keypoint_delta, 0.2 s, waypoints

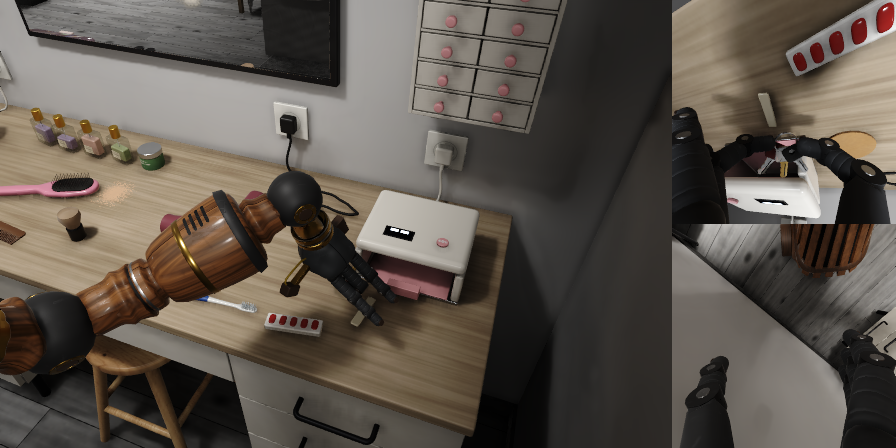R 40 706 -170, 0 100 0, -41 0 91, 126, tips 0 -75 145, 23 74 147, 0 74 147, -23 74 147. L 10 642 575, 29 94 18, -72 10 68, 21, tips 0 23 129, 23 -96 135, 0 -16 130, -23 -91 139. Camera 1492, 0 66 75, 100 0 0

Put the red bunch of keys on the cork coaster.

R500500500 L472501533516500478489502493t500497499i500500500m500505498r500495496
